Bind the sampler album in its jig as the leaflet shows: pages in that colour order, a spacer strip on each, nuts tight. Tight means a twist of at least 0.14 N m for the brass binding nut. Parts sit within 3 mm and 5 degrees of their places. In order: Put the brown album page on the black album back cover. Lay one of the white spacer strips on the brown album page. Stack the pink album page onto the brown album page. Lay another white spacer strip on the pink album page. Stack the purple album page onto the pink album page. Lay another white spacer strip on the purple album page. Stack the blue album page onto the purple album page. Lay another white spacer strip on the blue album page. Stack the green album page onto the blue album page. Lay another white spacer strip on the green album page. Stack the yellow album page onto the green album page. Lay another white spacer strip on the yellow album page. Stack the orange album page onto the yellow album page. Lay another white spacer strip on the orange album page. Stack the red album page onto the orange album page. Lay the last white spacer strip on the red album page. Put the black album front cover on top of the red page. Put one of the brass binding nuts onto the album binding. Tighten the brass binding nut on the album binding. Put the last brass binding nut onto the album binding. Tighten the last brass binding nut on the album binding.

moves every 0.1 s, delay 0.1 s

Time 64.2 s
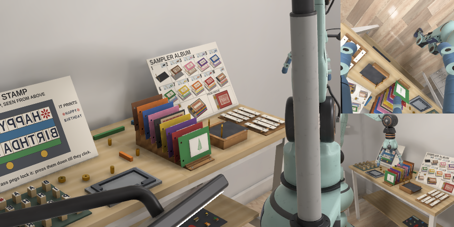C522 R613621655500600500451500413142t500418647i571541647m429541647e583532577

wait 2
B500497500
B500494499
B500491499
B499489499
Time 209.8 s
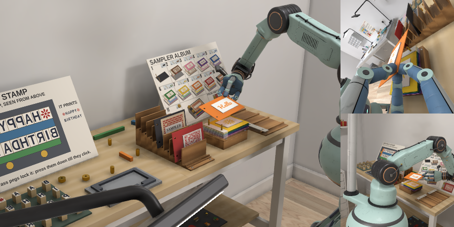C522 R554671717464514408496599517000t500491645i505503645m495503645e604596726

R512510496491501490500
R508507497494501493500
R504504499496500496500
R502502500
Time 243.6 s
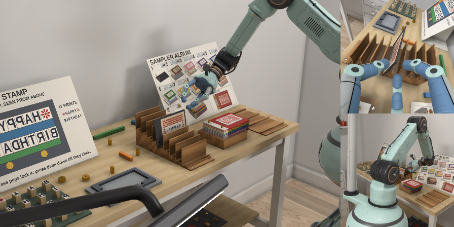C522 R513664687440545433433518572022t500480647i516509647m484509647e593567696

R498500500498500502500t500507498i491495496m509495496
Rt500514494i484491490m516491490
R500500500500500500500t500500501i504502502m496502502
Rm491505504
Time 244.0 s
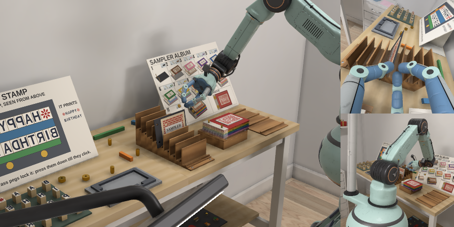C522 R512663687440542432432518571001t500489643i507503642m493503642e593568697

R500501498
R496508493
R492515488i501501500
R491516488
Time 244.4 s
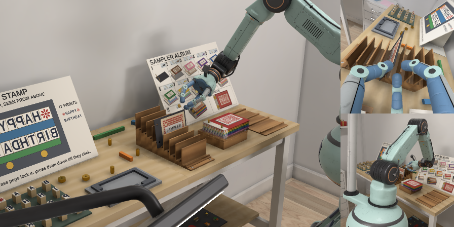C522 R511666684440542432432518571018t500483647i515508647m485508646e590570696

R493513491
R497507495
hold
hold
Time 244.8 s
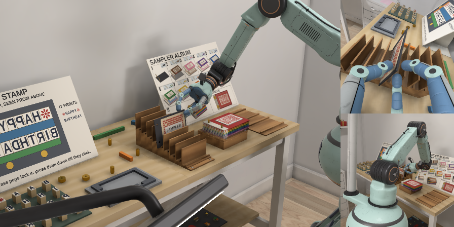C522 R509670681440542432432518571018t500483647i515508646m485508646e588572696

R500500500t500505500i496498500m504498500
hold
Rt500505500i496498500m504498500
Rt500505500i496498500m504498500
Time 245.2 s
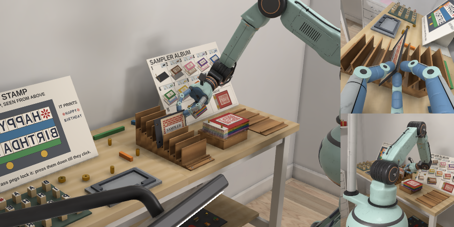C522 R509670681440542432432518571010t500487647i512507647m488506646e588572696

Rt500501500i496498500m504498500
Ri496498500m504498500
Ri495497500m505498500
Rt500500499i495497500m505497500
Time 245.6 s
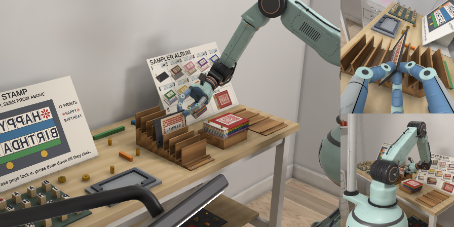C522 R509670681440542432432518571004t500487647i507505647m493505647e588572696

Rt500506497i494496496m506496496
Rt500518490i481489485m519489485
Rt500527483i471483472m529483472
Rt500528481i468482469m532482469
Rm531482470
